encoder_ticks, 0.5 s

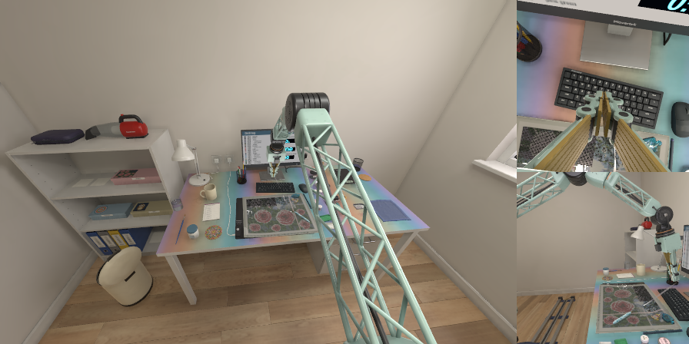R joints 1 61 65 1 39 -1, 1112 -18 884, 25 0 -97, 0 -100 0, 1. Torso joints 156. Base. Camera 68 201 1605, 83 -9 -55, -10 -99 0
2060,2747,2789,2054,2490,2032,1,156,0,0,2048

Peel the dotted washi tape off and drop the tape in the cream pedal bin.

2068,2745,2740,2051,2503,2025,4,156,0,0,2048
